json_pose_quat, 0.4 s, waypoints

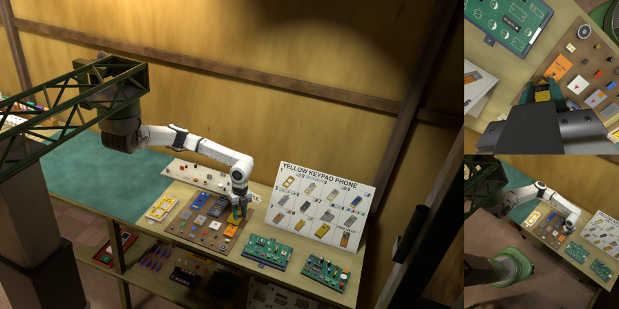R 614 -354 939, -8 -10 -99, -76 65 0, 31. Base. Camera -507 -770 2084, 76 32 -57, 43 -90 7
{"arm": {"position": [0.614, -0.354, 0.939], "rotation": [0.060, 0.420, -0.905, 0.029], "gripper": 0.031}, "base": [0.000, 0.000, 0.000]}

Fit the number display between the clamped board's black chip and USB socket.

{"arm": {"position": [0.563, -0.435, 0.938], "rotation": [0.064, 0.201, -0.977, 0.013], "gripper": 0.026}}
